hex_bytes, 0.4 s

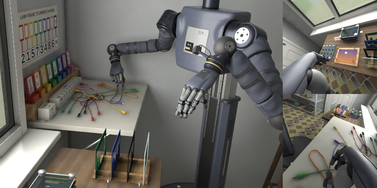R -76 588 1798, 36 93 1, -7 4 -100, 8, tips 17 31 107, 18 63 108, 6 44 74, -10 41 66, -22 39 59. L 184 385 952, 0 100 0, 79 0 61, 96, tips 15 12 123, 21 -106 124, 4 -106 125, -13 -107 122, -28 -104 102. Base. Camera 646, 2 34 94, 100 -5 0

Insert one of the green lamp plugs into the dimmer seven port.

93A797939A0876D2F9EBA800800800800800800800800800800800800800800800800800800800800800000800800800800800800800800800800800800800800800800800800
